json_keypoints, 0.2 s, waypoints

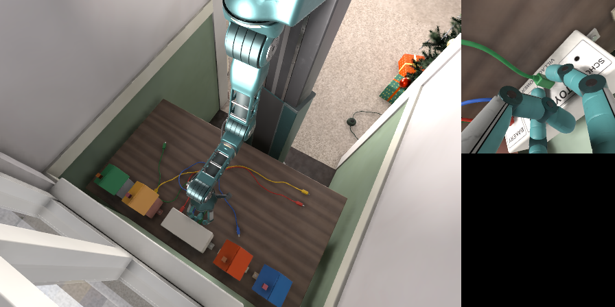R 408 87 44, 42 19 -89, 81 37 46, 29, tips 0 29 106, 16 9 155, -18 10 154. Base. Camera 463 308 1083, -29 -29 -91, -70 72 -1
{"arm": {"points": [357.1, 64.7, 151.1, 387.7, 77.8, 33.2, 427.3, 96.2, 55.8], "thumb": [0.0, 29.0, 106.2], "index": [16.4, 9.4, 154.9], "middle": [-18.1, 10.4, 153.7]}, "base": [0.0, 0.0, 0.000]}

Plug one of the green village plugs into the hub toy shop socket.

{"arm": {"points": [344.5, 61.1, 163.5, 376.5, 75.5, 45.7, 418.4, 95.9, 71.7], "thumb": [0.0, 29.1, 106.2], "index": [16.3, 9.2, 155.0], "middle": [-23.1, 13.4, 156.1]}, "base": [0.1, 0.0, 0.000]}
